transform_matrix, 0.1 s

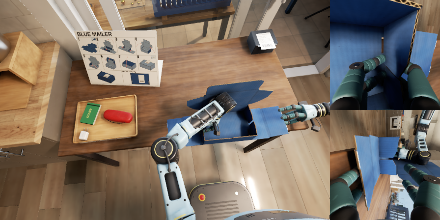R 468 -249 57, 2 98 -22, 1 22 98, 74, tips 19 -46 130, 19 45 131, -19 45 131, -19 -45 131. L 477 111 17, -13 36 -92, 2 93 36, 0, tips 19 9 130, 19 -5 129, -19 -3 127, -19 11 131. Base. Camera 228 236 859, 41 5 -91, -11 -99 -10
right matrix: -1.000 0.011 0.020 0.468 0.022 0.220 0.975 -0.249 0.006 0.975 -0.220 0.057; gripper: 0.074; thumb: 0.019 -0.046 0.130; index: 0.019 0.045 0.131; middle: -0.019 0.045 0.131; ring: -0.019 -0.045 0.131
left matrix: -0.991 0.018 -0.129 0.477 -0.030 0.932 0.362 0.111 0.127 0.362 -0.923 0.017; gripper: 0.000; thumb: 0.019 0.009 0.130; index: 0.019 -0.005 0.129; middle: -0.019 -0.003 0.127; ring: -0.019 0.011 0.131
base: 0.000 0.000 0.000

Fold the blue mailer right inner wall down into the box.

right matrix: -1.000 0.010 0.020 0.467 0.022 0.182 0.983 -0.248 0.006 0.983 -0.183 0.069; gripper: 0.058; thumb: 0.019 -0.040 0.124; index: 0.019 0.036 0.119; middle: -0.019 0.039 0.122; ring: -0.019 -0.044 0.131
left matrix: -0.990 0.022 -0.136 0.477 -0.031 0.926 0.376 0.112 0.134 0.377 -0.916 0.011; thumb: 0.019 -0.005 0.123; index: 0.019 0.001 0.128; middle: -0.019 0.001 0.126; ring: -0.019 0.002 0.128
